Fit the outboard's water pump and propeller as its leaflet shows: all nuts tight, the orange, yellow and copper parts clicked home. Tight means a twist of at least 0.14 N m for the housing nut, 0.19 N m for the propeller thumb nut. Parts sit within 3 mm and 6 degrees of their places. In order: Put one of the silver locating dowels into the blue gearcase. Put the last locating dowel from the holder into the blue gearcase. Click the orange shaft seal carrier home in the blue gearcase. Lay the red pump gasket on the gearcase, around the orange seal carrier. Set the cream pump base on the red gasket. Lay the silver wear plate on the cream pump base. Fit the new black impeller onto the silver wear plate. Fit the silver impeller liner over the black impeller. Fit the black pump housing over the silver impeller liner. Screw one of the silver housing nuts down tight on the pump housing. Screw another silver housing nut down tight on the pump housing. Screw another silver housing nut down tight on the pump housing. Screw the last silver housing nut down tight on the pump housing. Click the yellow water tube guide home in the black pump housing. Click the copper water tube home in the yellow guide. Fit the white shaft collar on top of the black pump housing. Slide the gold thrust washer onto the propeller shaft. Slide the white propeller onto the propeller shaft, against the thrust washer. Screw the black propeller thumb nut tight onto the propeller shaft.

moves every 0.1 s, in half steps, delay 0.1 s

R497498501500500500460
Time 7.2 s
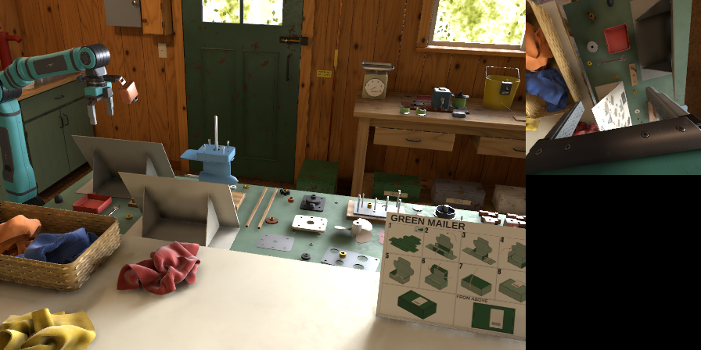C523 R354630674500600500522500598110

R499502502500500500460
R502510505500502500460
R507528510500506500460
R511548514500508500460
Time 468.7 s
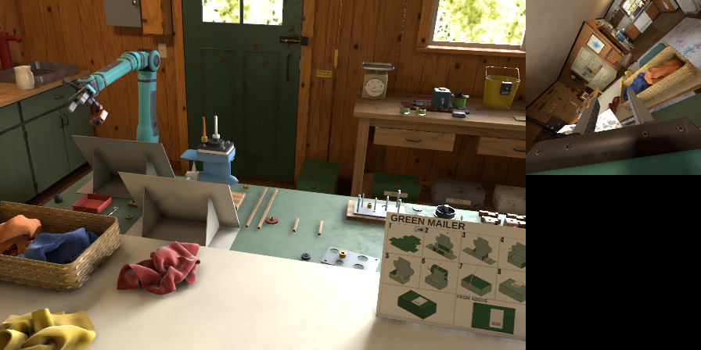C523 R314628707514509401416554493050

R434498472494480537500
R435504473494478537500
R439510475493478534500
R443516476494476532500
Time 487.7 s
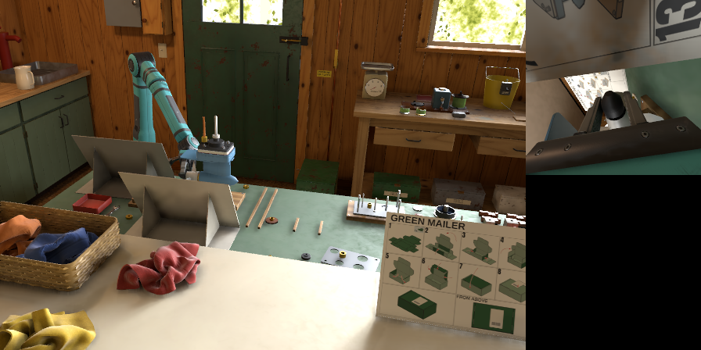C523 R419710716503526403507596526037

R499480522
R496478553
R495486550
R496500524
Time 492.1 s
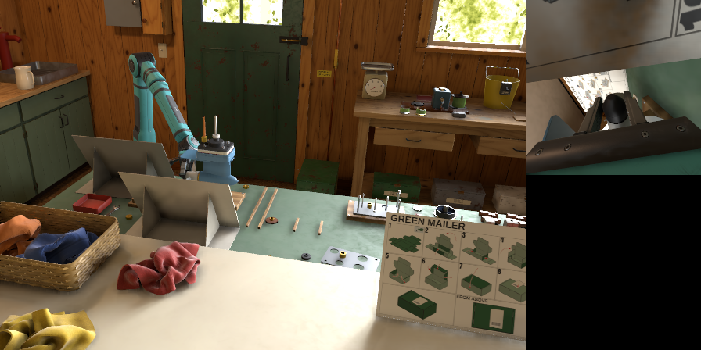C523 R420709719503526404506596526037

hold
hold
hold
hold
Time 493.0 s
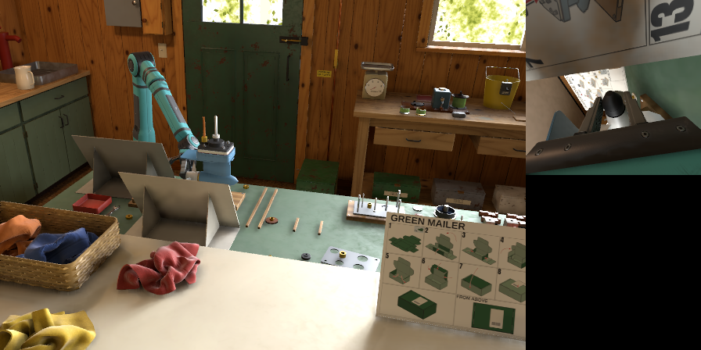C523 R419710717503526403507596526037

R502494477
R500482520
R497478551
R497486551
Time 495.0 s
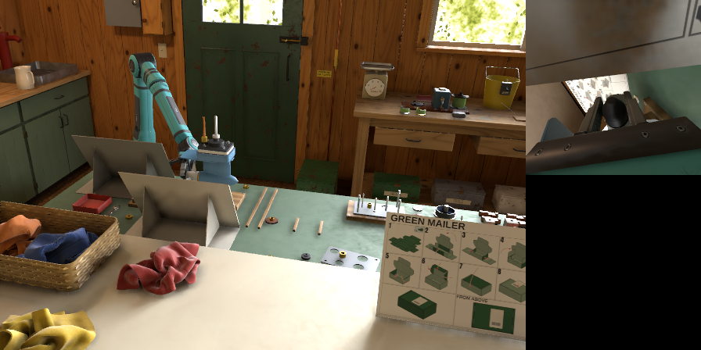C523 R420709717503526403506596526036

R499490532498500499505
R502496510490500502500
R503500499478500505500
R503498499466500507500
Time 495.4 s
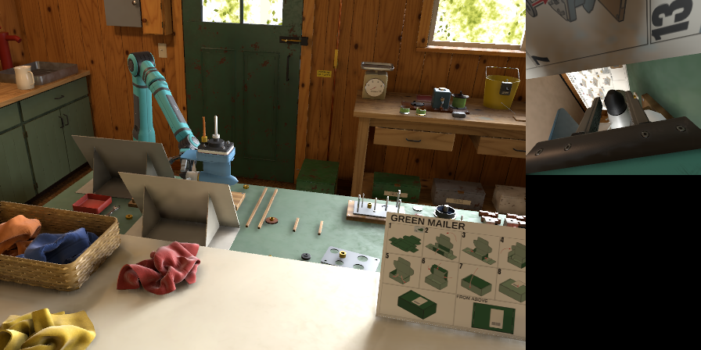C523 R420708720502520402505598520041

R502496501461500509500
R501494503461500509500
R501496503466500507500
R499496502479500504500
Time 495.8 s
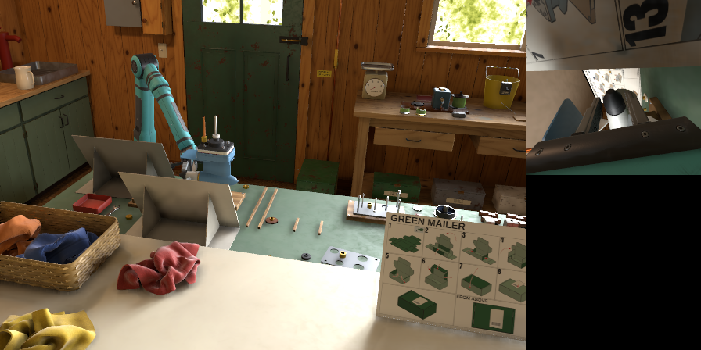C523 R420708720502497400500600497041

R499496502488500501500
hold
R499496502497500501483
R499498502500500500500
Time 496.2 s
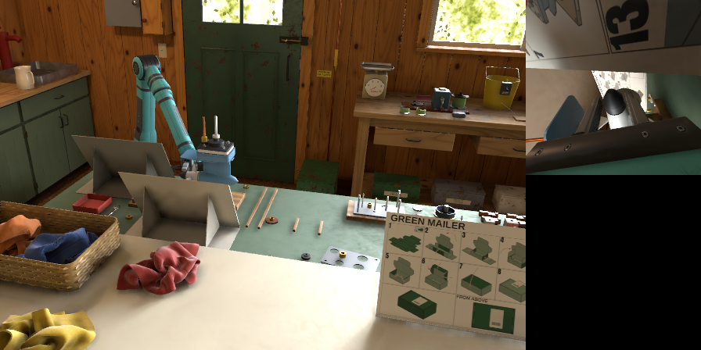C523 R420708720502492400499600492033

hold
hold
R498496504503500499500
R499498502517500497490
R497500501531500494500
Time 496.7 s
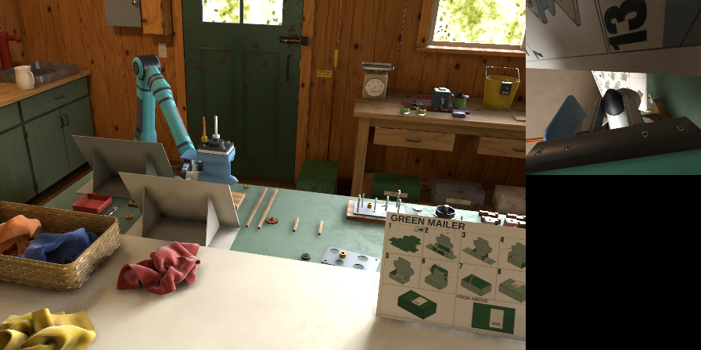C523 R420708720502494400499600494032

R498500504543500491500
R498500504549500489500
R499500506549500489500
R499500506547500488500
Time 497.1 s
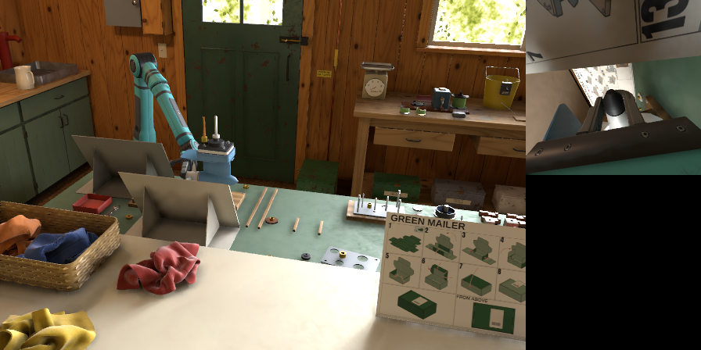C523 R420709720502521402505598521033

R499498508540498489500
R499498506533498491500
R498498505527500493500
R498498505526500492500
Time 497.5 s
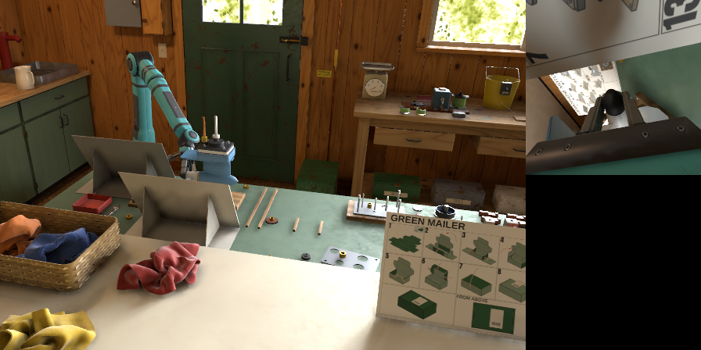C523 R420709720504542409509590542033

R498498504519500493500
hold
hold
hold
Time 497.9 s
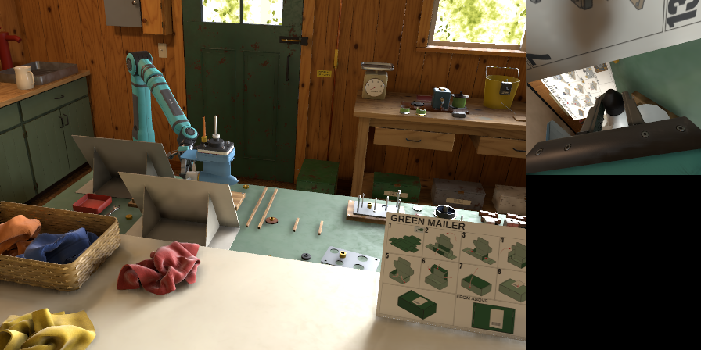C523 R420709720505547412511588547032

R498496504505500498510
hold
hold
hold
R499496506
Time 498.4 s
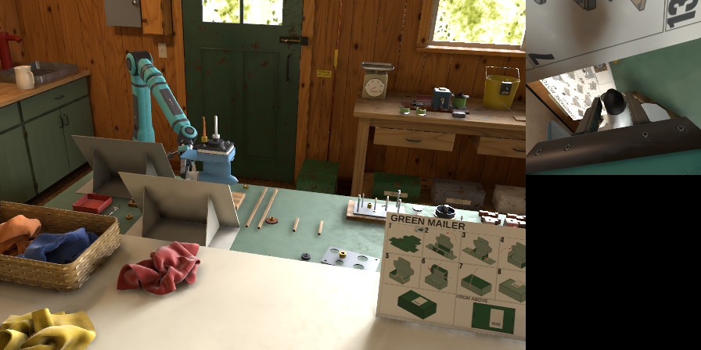C523 R420709720505548413511587548042

R498492514
R497484531
R496474549
R495464566500500500518
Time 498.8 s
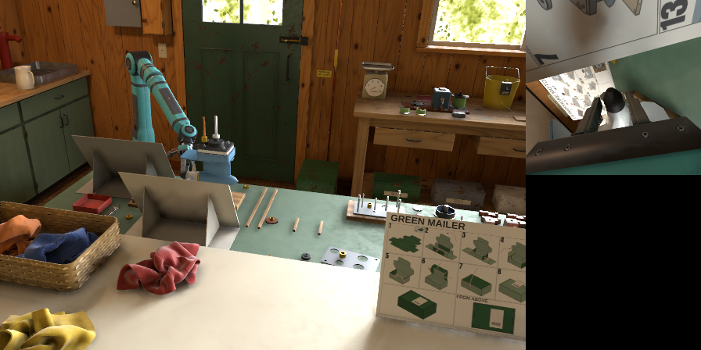C523 R420707724505549413512586549042

R494458576
R493456578
R495458570
R495464559
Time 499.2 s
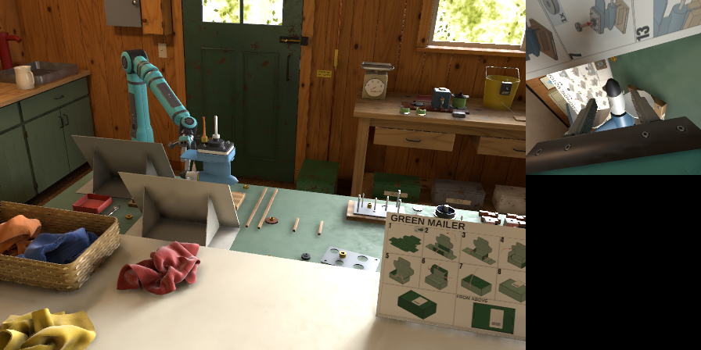C523 R419700737505548413512587549060

R497472547
R497480536
R496486524
R498490514
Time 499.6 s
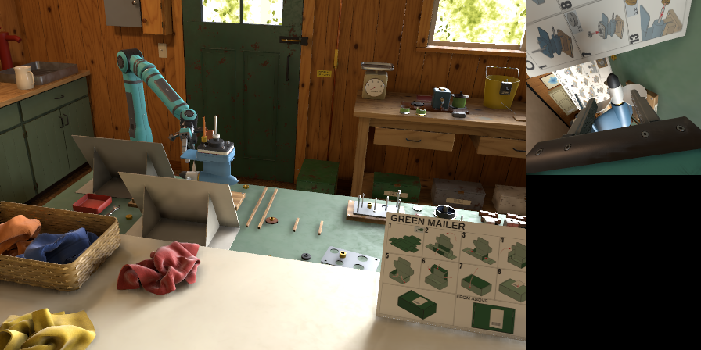C523 R419695745505549413512586549060

hold
hold
hold
hold
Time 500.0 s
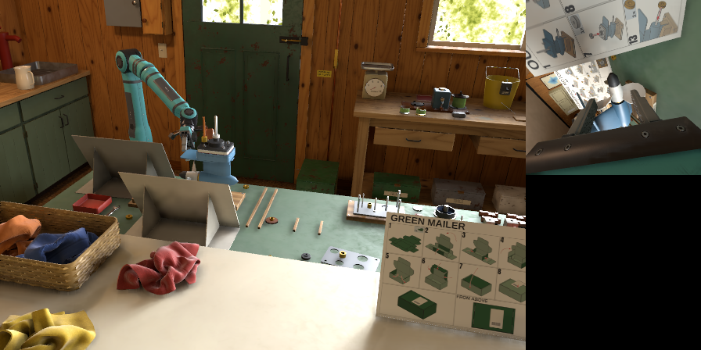C523 R419695746505549413512586549060

hold
hold
hold
hold
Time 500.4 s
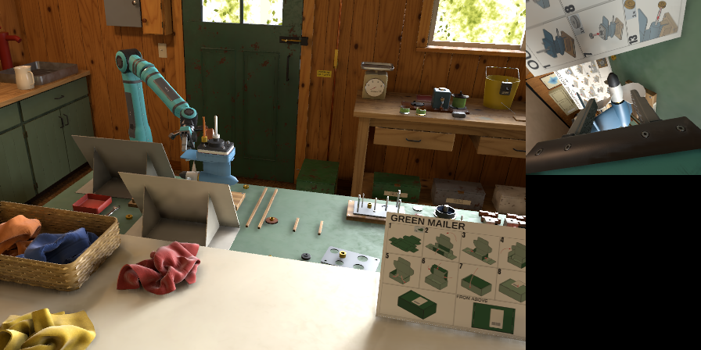C523 R419695746505549413512586549060

hold
hold
hold
hold
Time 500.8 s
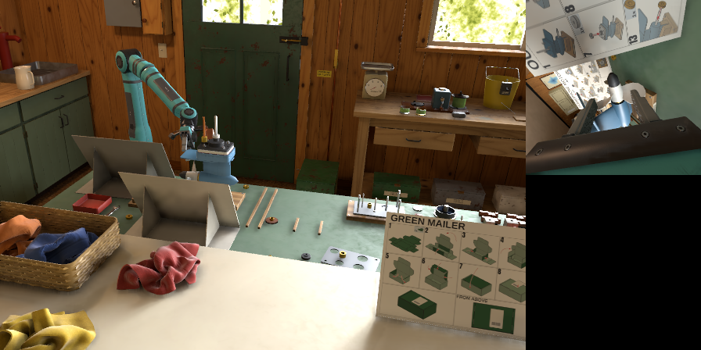C523 R419695746505549413512586549060

done
